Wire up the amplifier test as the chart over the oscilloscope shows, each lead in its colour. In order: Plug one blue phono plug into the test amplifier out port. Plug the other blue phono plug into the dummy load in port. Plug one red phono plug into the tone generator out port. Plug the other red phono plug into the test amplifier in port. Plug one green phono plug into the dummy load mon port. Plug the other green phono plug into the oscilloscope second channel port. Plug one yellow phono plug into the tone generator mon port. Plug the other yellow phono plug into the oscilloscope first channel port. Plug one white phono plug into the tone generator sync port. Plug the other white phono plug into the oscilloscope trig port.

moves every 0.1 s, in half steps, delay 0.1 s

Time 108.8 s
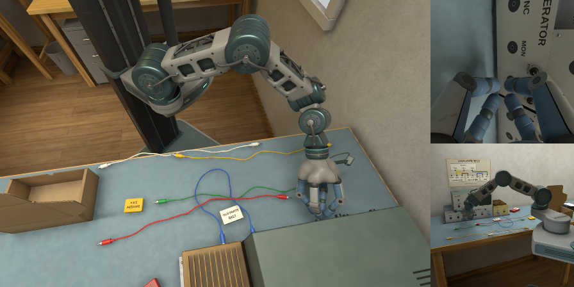C558 R576649286514564425438446443016t500483657i517500657m500518658r483500657e518566357

hold
hold
hold
hold
hold
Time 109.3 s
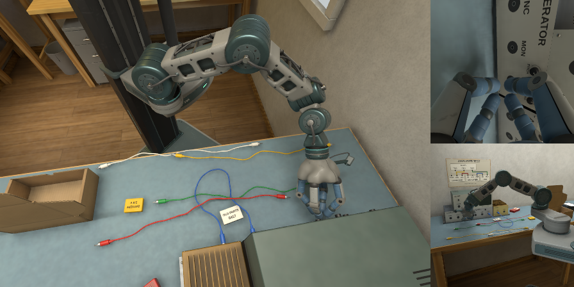C558 R576649286514564425438446443016t500483657i517500657m500518658r483500657e518566357

hold
hold
hold
hold
hold
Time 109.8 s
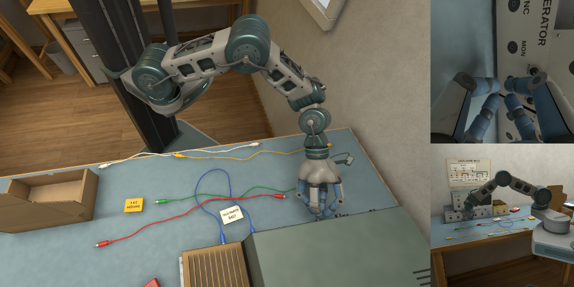C558 R576649286514564425438446443016t500483657i517500657m500518658r483500657e518566357

hold
hold
hold
hold
hold
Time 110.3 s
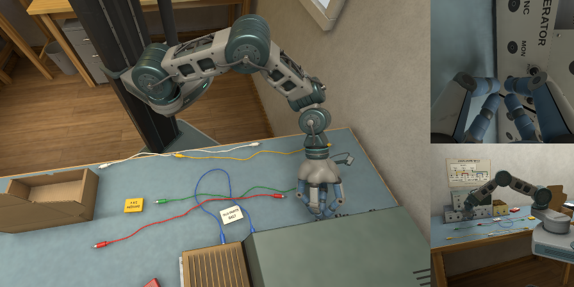C558 R576649286514564425438446443016t500483657i517500657m500518658r483500657e518566357

hold
hold
hold
hold
hold
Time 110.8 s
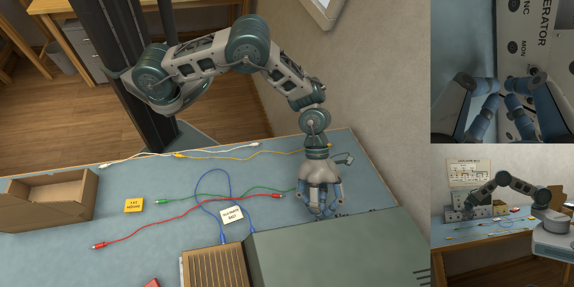C558 R576649286514564425438446443016t500483657i517500657m500518658r483500657e518566357

hold
hold
hold
hold
hold
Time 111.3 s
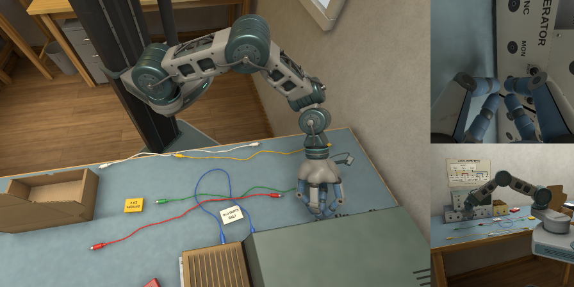C558 R576649286514564425438446443016t500483657i517500657m500518658r483500657e518566357

hold
hold
hold
hold
hold
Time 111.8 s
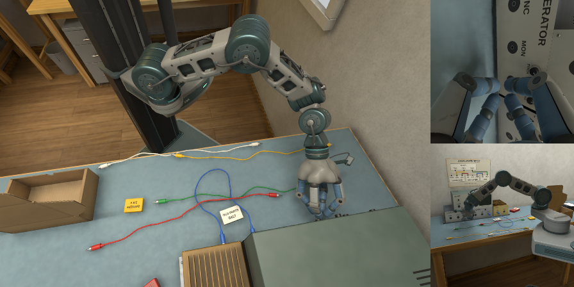C558 R576649286514564425438446443016t500483657i517500657m500518658r483500657e518566357

hold
hold
hold
hold
hold
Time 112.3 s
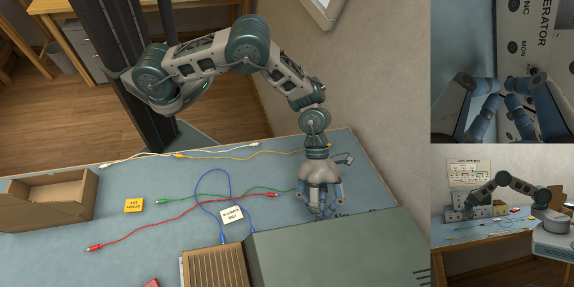C558 R576649286514564425438446443016t500483657i517500657m500518658r483500657e518566357

hold
hold
hold
hold
hold
